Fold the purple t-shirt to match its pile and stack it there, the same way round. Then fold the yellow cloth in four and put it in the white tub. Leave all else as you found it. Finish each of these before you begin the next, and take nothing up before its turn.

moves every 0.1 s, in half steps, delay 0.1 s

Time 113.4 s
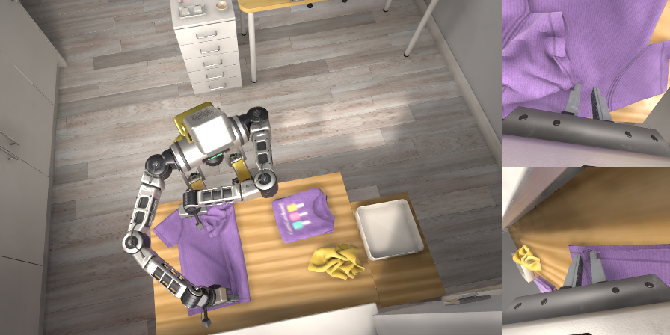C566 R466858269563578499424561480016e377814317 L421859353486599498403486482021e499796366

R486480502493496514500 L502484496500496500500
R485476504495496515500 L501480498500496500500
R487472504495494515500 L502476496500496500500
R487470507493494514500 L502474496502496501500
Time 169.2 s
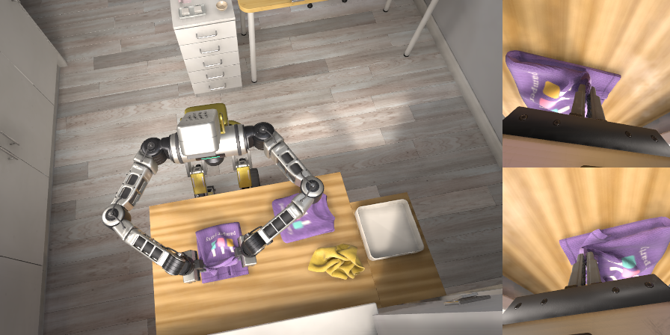C566 R435851298531595505482500598005e360802337 L471851309470595495518500402006e541802361

R500506498 L500506500
R498512498e500498500 L502512498
R498518496 L503516494
R500518496 L505518495
R500520496 L503520494
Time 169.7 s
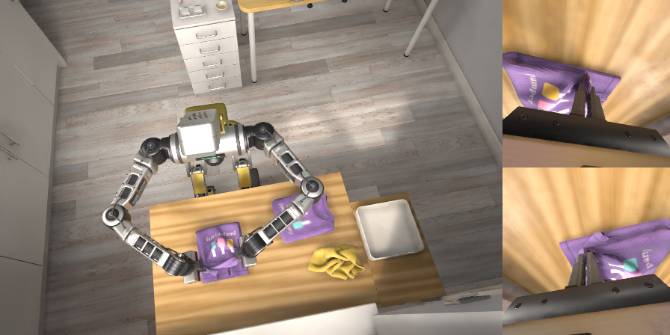C566 R435854297531595505482500598005e360803337 L472854308470595495518500402006e541803360

R498518496 L505518493
R498516496 L503516494
R500512496502500502527 L502512496500500500526
R500508498
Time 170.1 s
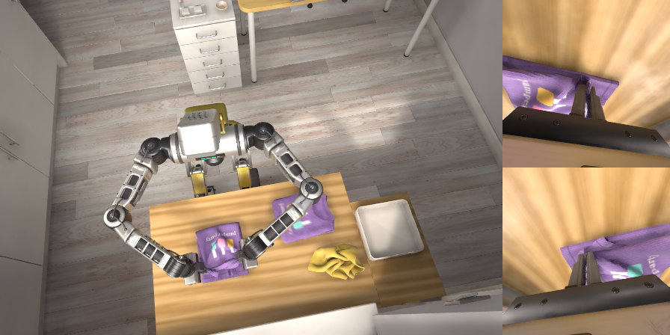C566 R435858296530595505482500598005e361804337 L472857307470595495518500402007e540805360

R500504500500500500500 L500502500
hold
hold
hold
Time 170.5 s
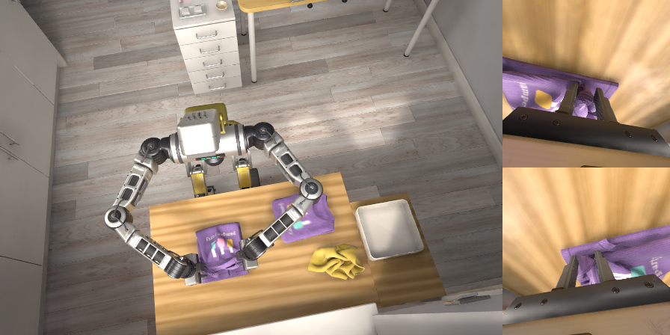C566 R435858296530595506482500598032e361805337 L472858307470595495518500402032e540805360

L500502498
R502500498 L498502498
R504502498 L496502496
R506502497 L497502494
R505502495 L497504492
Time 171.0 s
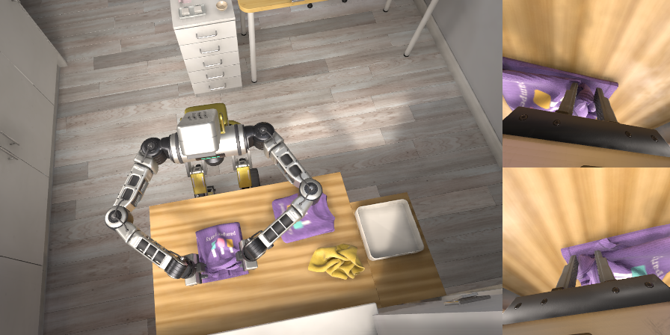C566 R436859296530595506482500598032e362805337 L472858306470595495518500402032e540805360

R507502495 L497504492
R507502493 L497504490
R505502491 L500502486
R505502489 L500502484
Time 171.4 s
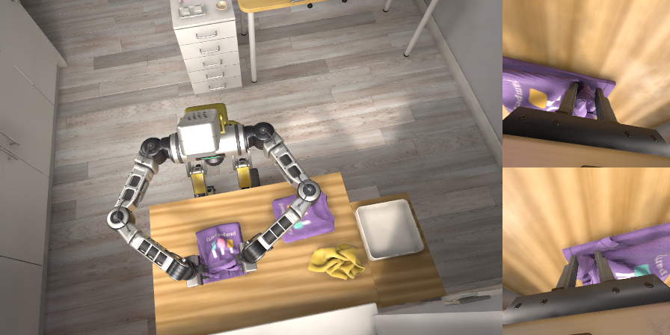C566 R437859294530595506482500598032e364805336 L472859303470595495518500402032e538806359

R506502487 L498500484
R506500483 L498500482
R504500482 L500500480
R504500482 L502502480
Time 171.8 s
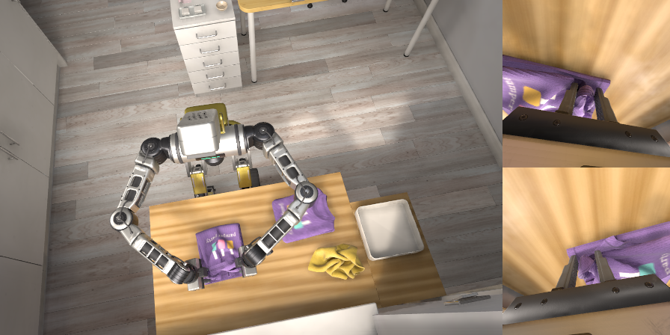C566 R438859290530595506482500598032e367805335 L471859299470595495518500402032e535806357

R504502482 L502502480
R504502482 L502500480
R502500482 L502500480
R504500480 L502500480
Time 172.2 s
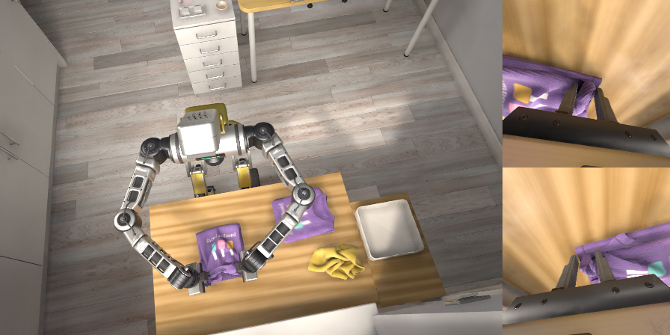C566 R439859286530595506482500598032e371806334 L472859294470595495518500402032e532806355

R504502480 L505502478
R504502480 L505502476
R503500478 L503500476
R502500480 L502500480498500502500
